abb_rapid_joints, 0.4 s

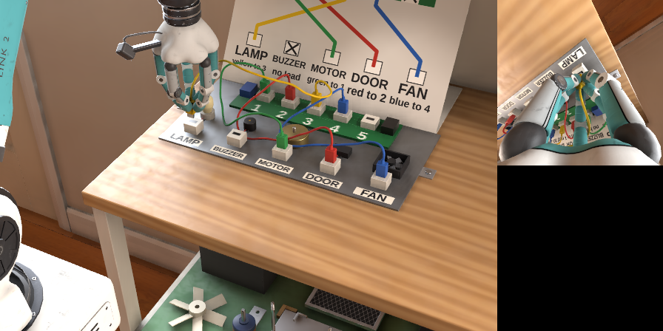R joints -8 32 96 0 52 8, 614 77 888, -1 0 -100, 100 -1 -1, 8, tips 0 -11 148, 16 -4 150, 6 11 147, -6 10 147, -16 -4 150. Torso joints 613. Base. Camera -264 -532 1583, 68 39 -62, 47 -88 -4
MoveAbsJ [-7.7,31.7,96.4,0.2,52.5,8.0], vmax, fine, tool0;
g_MoveTo 8.0;
Set_thumb [0.0,-11.4,148.2];
Set_index [15.9,-3.7,149.7];
Set_middle [6.5,10.6,147.1];
Set_ring [-6.3,10.3,146.6];
Set_little [-15.6,-3.7,149.8];
Set_torso [613.0];
Set_base [0.0,0.0,0.0];

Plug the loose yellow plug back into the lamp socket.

MoveAbsJ [-7.9,28.4,103.0,-0.9,42.5,7.6], vmax, fine, tool0;
g_MoveTo 0.0;
Set_thumb [0.0,6.0,137.8];
Set_index [15.7,-3.7,149.5];
Set_middle [0.2,1.0,141.3];
Set_ring [0.2,-0.2,139.8];
Set_little [-15.2,-3.7,149.7];
Set_base [0.1,0.0,0.0];
